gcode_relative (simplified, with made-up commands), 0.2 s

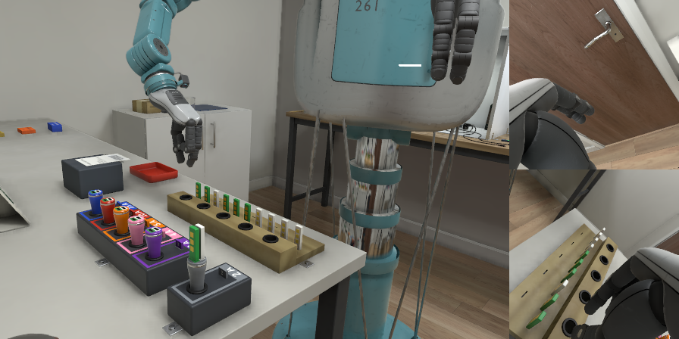R 307 -341 112, 0 0 -100, 40 92 0, 7, tips 15 31 124, 15 62 125, 6 43 74. L 464 92 310, 0 0 -100, -100 0 0, 96, tips 15 12 123, 21 -106 124, 4 -106 125. Base. Camera 947 70 313, -89 -36 -28, -39 92 4

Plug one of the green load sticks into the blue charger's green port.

T1 G91 G1 X-9.0 Y4.0 Z-6.4 A0.0 B0.0 C0.0 S7.2
